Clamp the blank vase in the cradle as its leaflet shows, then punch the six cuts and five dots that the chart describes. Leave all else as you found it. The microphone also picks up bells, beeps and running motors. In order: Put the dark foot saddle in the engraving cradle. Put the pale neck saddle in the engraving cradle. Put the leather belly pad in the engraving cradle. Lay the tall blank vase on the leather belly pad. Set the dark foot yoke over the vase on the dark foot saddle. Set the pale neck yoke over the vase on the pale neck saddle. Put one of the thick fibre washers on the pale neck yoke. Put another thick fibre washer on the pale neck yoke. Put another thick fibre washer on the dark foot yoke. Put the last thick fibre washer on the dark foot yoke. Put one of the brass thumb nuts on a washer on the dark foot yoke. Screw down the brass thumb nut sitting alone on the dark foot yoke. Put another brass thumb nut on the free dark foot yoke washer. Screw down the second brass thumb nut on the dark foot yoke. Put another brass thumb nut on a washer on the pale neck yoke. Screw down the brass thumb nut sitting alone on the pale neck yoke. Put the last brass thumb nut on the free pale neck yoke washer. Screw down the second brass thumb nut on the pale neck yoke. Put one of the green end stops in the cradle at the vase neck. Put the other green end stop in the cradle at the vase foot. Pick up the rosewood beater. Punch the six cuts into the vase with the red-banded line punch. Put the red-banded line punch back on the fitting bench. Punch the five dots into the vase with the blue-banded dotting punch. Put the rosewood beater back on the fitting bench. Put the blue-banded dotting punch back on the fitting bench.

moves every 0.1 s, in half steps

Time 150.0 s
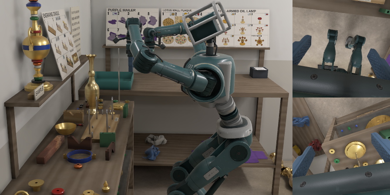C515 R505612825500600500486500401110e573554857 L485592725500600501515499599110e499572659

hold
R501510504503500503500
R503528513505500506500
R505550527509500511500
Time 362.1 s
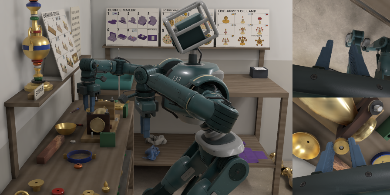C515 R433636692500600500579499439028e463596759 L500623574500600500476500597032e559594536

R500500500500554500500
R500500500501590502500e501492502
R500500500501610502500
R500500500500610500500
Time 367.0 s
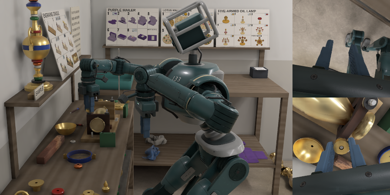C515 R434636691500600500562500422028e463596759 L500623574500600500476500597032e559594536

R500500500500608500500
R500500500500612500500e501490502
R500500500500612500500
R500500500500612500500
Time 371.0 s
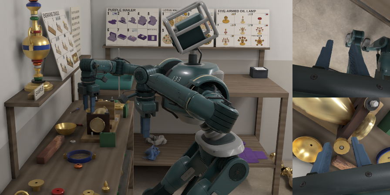C515 R433636692500600500576500434039e463596759 L500623574500600500476500597032e559594536

hold
hold
R500500500500500500461
hold
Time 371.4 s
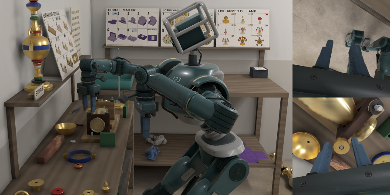C515 R433636692500600500579500439035e463596759 L500623574500600500476500597032e558594536

hold
hold
hold
hold
R500500500500524500500
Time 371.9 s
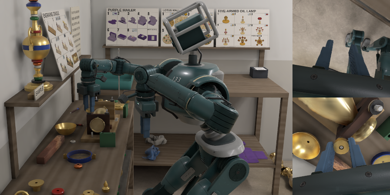C515 R433636692500600500579500439028e463596759 L500623574500600500476500597032e558594536

R500500500500566500500
R500500500500598500500
R500500500500610500500
R500500500500612500500
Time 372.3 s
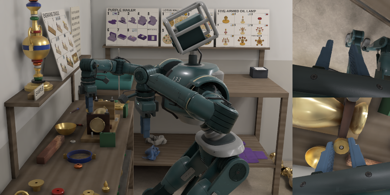C515 R434636691500600500531500405028e463596759 L500623574500600500476500597032e558594536

R500500500500612500500
R500500500500612500500e501492502
R500498500500612500500
R498498501500610500500
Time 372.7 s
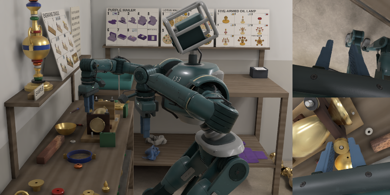C515 R434636691500600499453500412028e463595759 L500623574500600500476500597032e559594536

R498498501502612499500
R498498501502614499500
R498498501501614502500e501492502
R498498501501612502500
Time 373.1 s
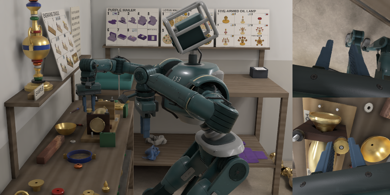C515 R433636691500600499404500473028e463594759 L500623574500600500476500597032e559594536

R498498501502610499500
R498498501502588499500
R500498503500546500500
hold
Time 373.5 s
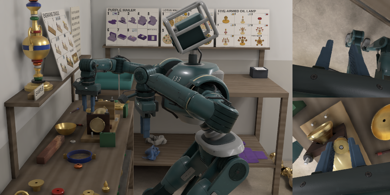C515 R433636691500600499405501530028e463594759 L500623574500600500476500597032e559594536

hold
R501498502501500502515
R501498502501500502512
hold
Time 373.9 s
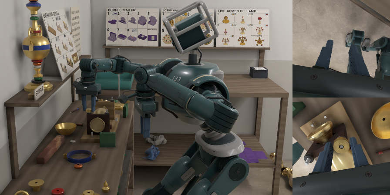C515 R433636691500600500405500532038e463594759 L500623574500600500476500597032e559594536

hold
R499500498500492500500
R500500500500456500500
R500500500500414500500e501496502
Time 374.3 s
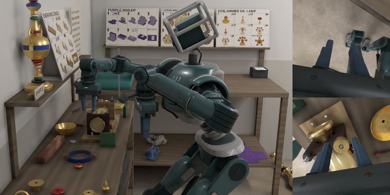C515 R433636691500600500402500520040e463594759 L500623574500600500476500597032e559594536

R503502500500392500500
R502500499500388500500
R500500500502388499500
R500500500502388499500
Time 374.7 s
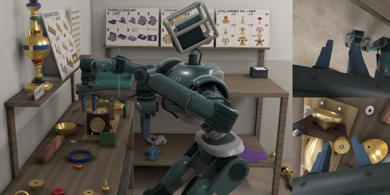C515 R433636691500600500417500444040e463594759 L500623574500600500476500597032e559594536

R500500500499390498500
R501500502499388498500
R501500502500388500500
R501500502500388500500e501496502
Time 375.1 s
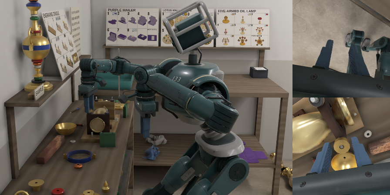C515 R434636691500600500482500402040e463596759 L500623574500600500476500597032e559594536

R500500500500390500500
R498500501500390500500
R498500501500388500500
R498500501500398500500
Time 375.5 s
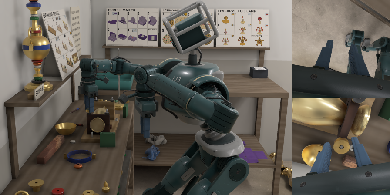C515 R433636691500600500558500418040e463596759 L500623574500600500476500597032e559594536

R500500500500432500500
hold
R500500500500496500500
R500500500500500500460
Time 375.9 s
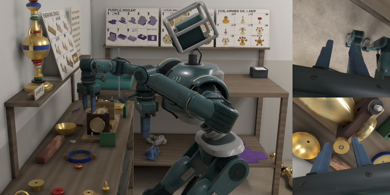C515 R433636691500600500579500439040e463596759 L500623574500600500476500597032e558594536

hold
hold
hold
R500500500500508500500
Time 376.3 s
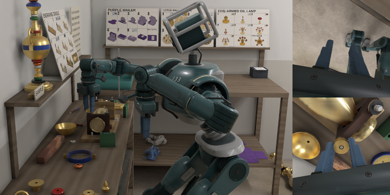C515 R433636692500600500579500439028e463596759 L500623574500600500476500597032e558594536

R500500500500544500500
R500500500500586500500
R500500500500608500500
R500500500500610500500e501494502
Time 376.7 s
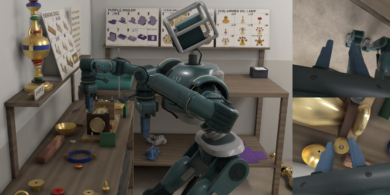C515 R433636691500600500540500408028e463596759 L500623574500600500476500597032e559594536

R500500500500612500500
R500500500500610500500
R500500500500612500500
R500500500500612500500e501492502
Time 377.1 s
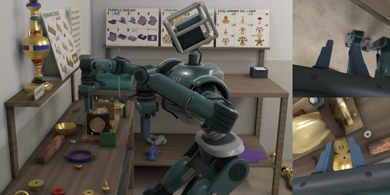C515 R434636691500600500463500407028e463595759 L500623574500600500476500597032e558594536

R498500501500612500500
R498500501500612500500
R498500501502612499500
R498500501502610499500
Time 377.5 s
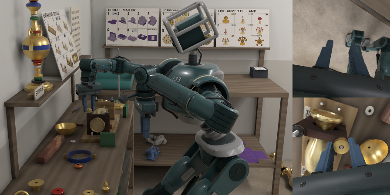C515 R433636691500600499407500463028e463594759 L500623574500600500476500597032e558594536

R498500501502612499500e501492502
R500500503500606500500
R500500503502568499500
hold
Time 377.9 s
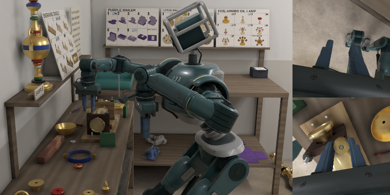C515 R433636691500600499404500529028e463593759 L500623574500600500476500597032e559594536

hold
R500498503500500500500
hold
R500500500
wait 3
R500500500500500500514
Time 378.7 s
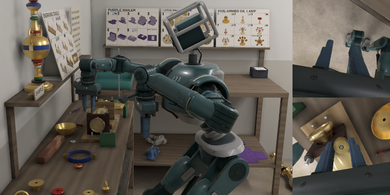C515 R433636691500600499405500531028e463593759 L500623574500600500476500597032e559594536

R500500500500500500511
hold
hold
R500500500500496500500
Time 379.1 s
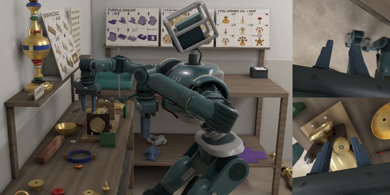C515 R433636691500600499405500532039e463593759 L500623574500600500476500597032e559594536

R501500502500462500500
R501500502500422500500
R501500502500396500500
R500500500500390500500
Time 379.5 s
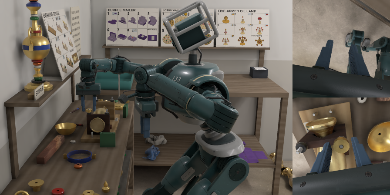C515 R433636691500600499401500486039e463594759 L500623574500600500476500597032e559594536

R500500500500388500500
R501500502500388500500
R503500500500388500500e500500500
R501500502500388500500
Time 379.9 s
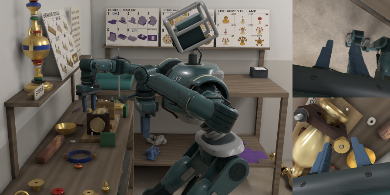C515 R433636691500600500441500419039e463595759 L500623574500600500476500597032e559594536

R500498500500388500500
R500500500500388500500
R500500500500388500500
R500500503500388500500
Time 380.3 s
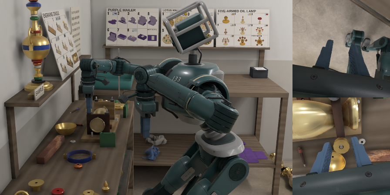C515 R434636691500600500517500402039e463596759 L500623574500600500476500597032e559594536

R500500503500388500500e501496502
R498500501500392500500
R500500500500424500500
hold
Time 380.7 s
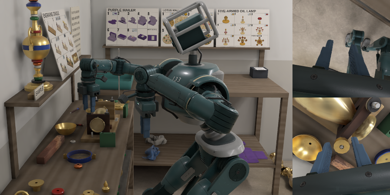C515 R433636692500600500577500437039e463596759 L500623574500600500476500597032e558594536

hold
R500500500500500500461
hold
hold
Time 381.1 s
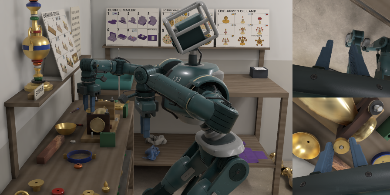C515 R433636692500600500579500439028e463596759 L500623574500600500476500597032e558594536

hold
R500500500500504500500
R500500500500536500500
R500500500500578500500
